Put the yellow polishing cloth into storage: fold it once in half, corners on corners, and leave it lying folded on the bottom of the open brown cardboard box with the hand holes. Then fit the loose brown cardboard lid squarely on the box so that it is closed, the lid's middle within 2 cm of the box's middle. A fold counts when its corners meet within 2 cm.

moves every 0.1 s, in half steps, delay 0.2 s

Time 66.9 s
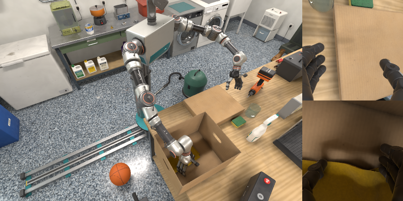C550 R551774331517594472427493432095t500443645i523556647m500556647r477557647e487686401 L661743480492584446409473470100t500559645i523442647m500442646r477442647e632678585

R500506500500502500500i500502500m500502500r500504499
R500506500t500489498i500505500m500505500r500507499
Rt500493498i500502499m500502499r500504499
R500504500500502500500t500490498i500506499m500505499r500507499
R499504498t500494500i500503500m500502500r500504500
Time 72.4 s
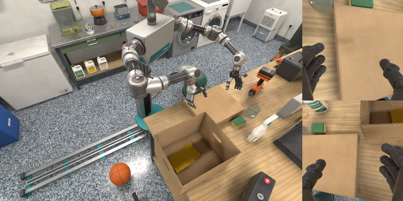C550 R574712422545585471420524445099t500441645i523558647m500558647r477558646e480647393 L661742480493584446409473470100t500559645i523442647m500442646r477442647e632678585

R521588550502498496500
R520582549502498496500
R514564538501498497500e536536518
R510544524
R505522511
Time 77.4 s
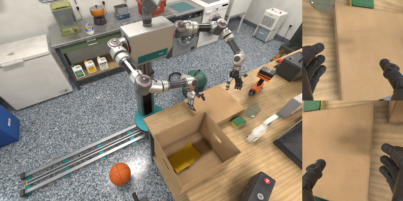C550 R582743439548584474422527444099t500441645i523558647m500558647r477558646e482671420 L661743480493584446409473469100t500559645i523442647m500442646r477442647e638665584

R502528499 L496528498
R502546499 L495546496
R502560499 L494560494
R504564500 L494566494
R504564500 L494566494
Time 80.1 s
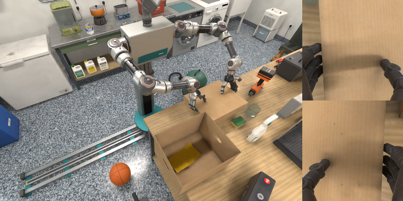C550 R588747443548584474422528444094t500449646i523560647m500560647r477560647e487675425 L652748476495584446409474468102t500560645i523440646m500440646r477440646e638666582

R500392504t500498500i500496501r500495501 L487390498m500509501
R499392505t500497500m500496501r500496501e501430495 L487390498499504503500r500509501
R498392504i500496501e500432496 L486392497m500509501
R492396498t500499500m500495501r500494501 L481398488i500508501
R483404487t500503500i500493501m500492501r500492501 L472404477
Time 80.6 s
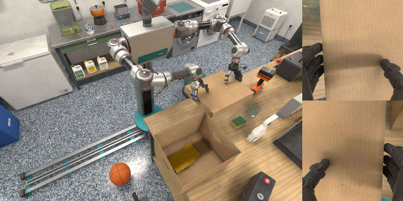C550 R586718443548584474422528444095t500448646i523561647m500561647r477561647e485658420 L651718476494584446409474469101t500560645i523442647m500442647r477442647e637659588

R469416468t500507500i500491501m500490501r500490501 L459414459i500508501
R456426452500500500500t500509500i500490501m500489501r500489501 L447426443501504502500e518494445
R451442439i500490501 L439442430e519494432
R450460430 L438456421
R452478421t500506500i500491501m500491501r500491501 L441474412
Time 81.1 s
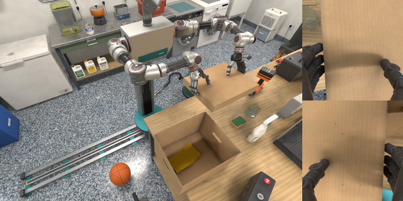C550 R578694436548584474421527445095t500448646i523561647m500561646r477561646e476644415 L643694469494584446409474469100t500560645i523442647m500442647r477442647e639656582

R454490413t500504500i500492501 L442488404
R456500408t500502500i500493501m500493501r500492501 L442498402m500508500
R456504408t500501500i500494501r500493501 L444500401
R454504409t500499500i500495501m500494501r500494501 L443500399
R454502409500500500500t500498500 L441498400i500507501e486494396
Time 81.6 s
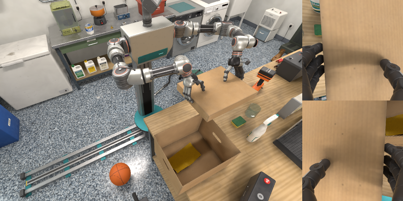C550 R564688413548584474421527445094t500449646i523561646m500561646r477561646e456645408 L629688446493584447409474469100t500560645i523442647m500442647r477442647e642656557

R454502409m500495501r500495501 L442498402m500507501
R456502408t500498500i500495501 L442500402498502501500r500507500
R456502408 L442502402
R457502409t500501500i500494501m500493501r500493501 L444502401
R456502408t500503500i500493501r500492501 L444502401
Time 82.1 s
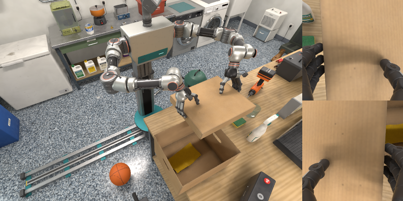C550 R550689387547584474421528445097t500447646i523562646m500562646r477562646e440649405 L615689419493585447408474470100t500560645i523442647m500442646r477443647e637656529

R456502408t500504500i500492501m500492501 L442500402
R457502409 L442500402r500506501
R458502411 L443500403
R461506416 L448504410
R466512425 L453510419
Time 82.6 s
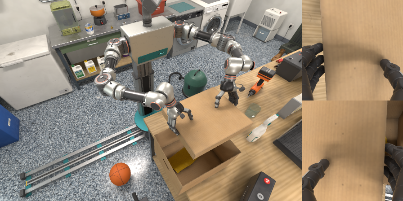C550 R537689360547584474421527445096t500448646i523562646m500562646r477562646e432653405 L602690392493585447408473470100t500560645i523442647m500442646r477443646e624655503

R472516435t500502500i500493501 L458514427m500506501r500506501
R476518445m500493501 L463518436i500506501
R479520450t500501500i500494501r500493501 L466520444
R482520455m500494501r500494501 L469518449
R489514467t500500501i500495501 L473512460
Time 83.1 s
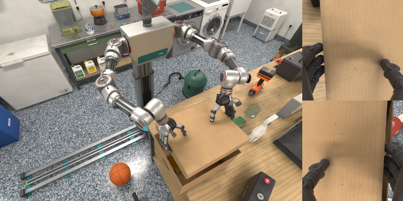C550 R526693339547584474421528445096t500448645i523561646m500561646r477561646e433656405 L591694371493585447408473470100t500560645i523442647m500442647r477442646e605655484

R495508480t500499500 L479508473r500505501
R500504493m500495501r500495501 L487502487
Rt500499500
hold
hold
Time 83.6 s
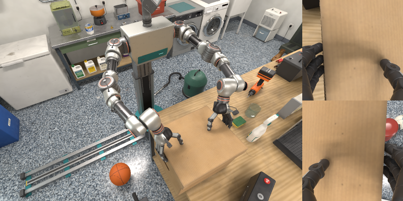C550 R521697330547584474421528445096t500447646i523561646m500561646r477561646e436658405 L587697362493584447408473470100t500560645i523442647m500442647r477442647e593655476

R507498500503500501500m500494501r500494501 L492494495503502501500
R506498499506500499500t500501500 L492488491507502500500
R505500497509498499500i500494501 L491484489510502501500i500506500m500506501
R505502497511498498500 L490486492510500501500
R507506500508498498500 L492496495507500500500
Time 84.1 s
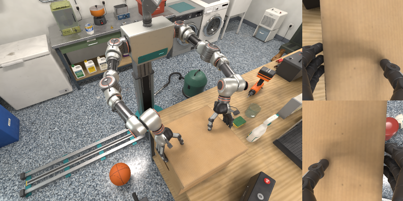C550 R522697330547585476421529446097t500447646i523561646m500561646r477561646e438658405 L587696362493586449408474469100t500560645i523442647m500442647r477442647e589654474

R508512505504498500500t500502500 L492506498
R509510506 L491510501
R508508509 L491510505500502500500
R504504514 L491504508m500506501
R500500516 L489500509i500506501
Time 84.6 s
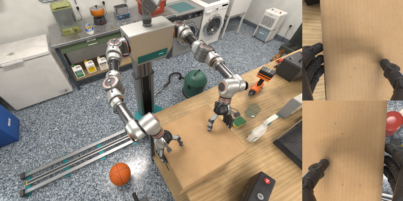C550 R521699329548586481421533448097t500447645i523561646m500561646r477562646e442658405 L587696361494589454408477468100t500560645i523442646m500442647r477442647e580651470

R500498516 L487498510
R504498514 L490498511
R510498513 L496500509i500505502
R516500511 L501500506
R519500512 L505500504
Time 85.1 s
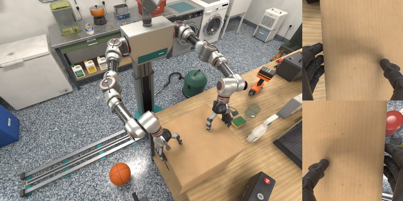C550 R521700332548586481421533448097t500447645i523561646m500561646r477562646e438659405 L586697364494589454408477468100t500560645i523442646m500442647r477442647e588653474

R516500511 L503500505i500506501
R511504510496500498500 L499502505496502500500
R508508509495500496500t500501500 L493506504495502499500
R506510510495498496500 L490510503495502499500
R505510509493498497500 L490510503493502500500
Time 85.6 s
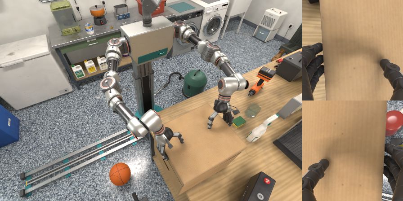C550 R523701334548585480421532448096t500447645i523561646m500561646r477562646e437660405 L588698366494588453408477468100t500560645i523442647m500442647r477442647e593654476

R505512509493498497500 L492510502493502500500i500506500m500506500
R507514508495498499500t500501501 L494512501494502501500
R509512506498498501500t500501501i500495501 L495512499496502505500i500507500
R510510505499498503500t500501501 L498512497
R510510505499498505500 L498512497496502505500m500507501
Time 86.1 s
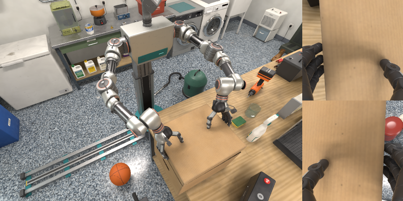C550 R523702335550583474422531446097t500446645i523561646m500561646r477561646e432662405 L588701367496585448407477470100t500560645i523441647m500442646r477442647e599657480

R510510505499498505500 L496512498496502505500
R511510507499498505500 L496514498497502507500i500507501
R512512504499498505500 L496518498497502507500
R514514503499498505500 L497520495497502507500
R514516503499500505500 L497522495498500508500
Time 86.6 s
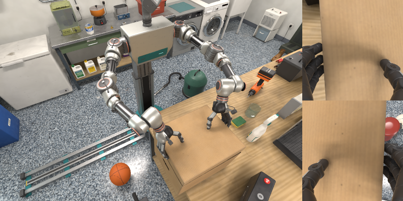C550 R523702336547584473421527445097t500446646i523561646m500561646r477561646e433661405 L589704368493584446408473470100t500560645i523442646m500442646r477442647e601660481

R514518501499500505500t500503500i500494501 L496524493498500508500
R513520499500498504500m500493501 L495522491
R513522499t500504500r500493501 L495520491500502504500
R512522497502500503500 Lt500498501
L494516490
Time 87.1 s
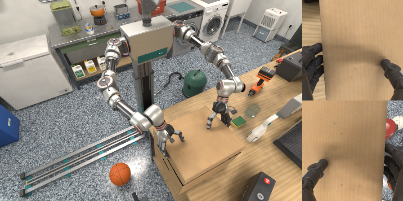C550 R524701336544585471420523444099t500445646i523561646m500562646r477562646e434659405 L590706369490582444410469471101t500561644i523442646m500442646r477442647e603663483

hold
Rt500504501m500494502 L494514490t500497501i500507502
R511516498503500501500t500503501r500494502 L492506491
R509510499503500498500 L492494491503502498500
R507502500502498496500t500504500m500493501 L490482492502502496500t500497501m500507502
R504492502504498495500t500507500i500492501m500491501r500491501 L487470494502502496500r500506500
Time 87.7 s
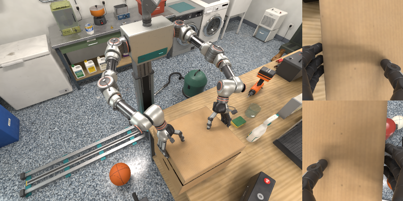C550 R524701336544585471420523445099t500445645i523561646m500562646r477562646e435659405 L590706369489582444410468471101t500561645i523442647m500442646r477442647e603663483

R500482504504500495500t500509501i500491502m500490502r500490502 L486460497502502496500t500497500
R499480505501500495500 L486460499504502495500t500498500m500507501
R495484503501498495500m500491501r500491501 L481468495502502496500t500500499
R491492496t500507501i500492501 L475478490501502497500t500502500r500506501
R490498492501498497500t500507500m500491501r500491501 L475486485501502497500i500508500
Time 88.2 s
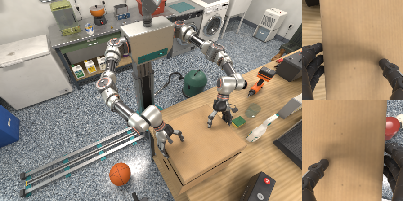C550 R523698336548584474421528446096t500447646i523561647m500561647r477561647e432659405 L589698368493584447408474470098t500558645i523442647m500442647r477442646e601657481

R493502492t500506500 L478492487
R499500498500500500500t500505500m500492501r500492501 L482496494
R505498504t500503500i500493501m500493501r500493501 L489496497m500507500
Rt500501500i500494501 L493496500
Rt500499500i500495501m500494501r500494501
